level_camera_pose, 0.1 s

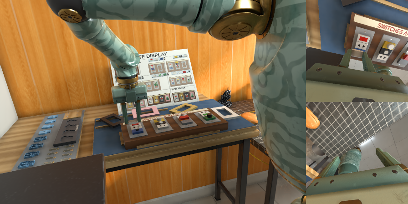R 694 294 825, 0 100 0, 99 0 -12, 110. L -97 304 674, -1 100 0, 97 1 25, 33. Base. Camera 408, -3 34 94, 100 8 0
R673573456500600500599500488110 L476576418499600500597501525033 B500500500

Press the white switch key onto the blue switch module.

R673574456 L479578417501600500597499523022
